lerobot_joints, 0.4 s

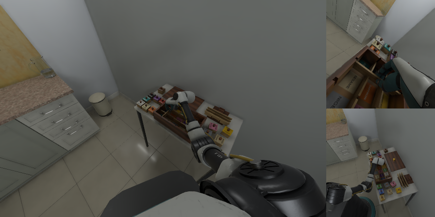R joints 28 15 78 37 -72 -36, 582 -273 64, 7 4 -100, 84 53 8, 0, tips 15 40 123, 23 54 125, 6 54 125, -10 40 63, -19 35 59. Torso joints 447. Base. Camera 67 -31 699, 63 -23 -74, -35 -94 0
{"j1.pos": 27.7, "j2.pos": 14.7, "j3.pos": 78.1, "j4.pos": 37.1, "j5.pos": -71.7, "j6.pos": -35.9, "grip.pos": 0, "thumb_x.pos": 15.2, "thumb_y.pos": 39.8, "thumb_z.pos": 123.5, "index_x.pos": 22.9, "index_y.pos": 54.4, "index_z.pos": 124.8, "middle_x.pos": 6.2, "middle_y.pos": 53.6, "middle_z.pos": 125.0, "ring_x.pos": -9.8, "ring_y.pos": 40.4, "ring_z.pos": 63.3, "little_x.pos": -19.3, "little_y.pos": 35.4, "little_z.pos": 58.5, "t1.pos": 446.9, "forward.pos": 0.0, "left.pos": 0.0, "turn_left.pos": 0.0}

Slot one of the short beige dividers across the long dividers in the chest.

{"j1.pos": 27.4, "j2.pos": 14.3, "j3.pos": 76.6, "j4.pos": 36.7, "j5.pos": -70.1, "j6.pos": -37.0, "grip.pos": 0, "thumb_x.pos": 19.2, "thumb_y.pos": 70.8, "thumb_z.pos": 106.8, "index_x.pos": 20.5, "index_y.pos": 39.5, "index_z.pos": 117.9, "middle_x.pos": 5.3, "middle_y.pos": 37.8, "middle_z.pos": 115.7, "ring_x.pos": -9.9, "ring_y.pos": 40.5, "ring_z.pos": 63.1, "little_x.pos": -18.6, "little_y.pos": 35.2, "little_z.pos": 58.6, "t1.pos": 446.9, "forward.pos": 0.0, "left.pos": -0.1, "turn_left.pos": 0.0}
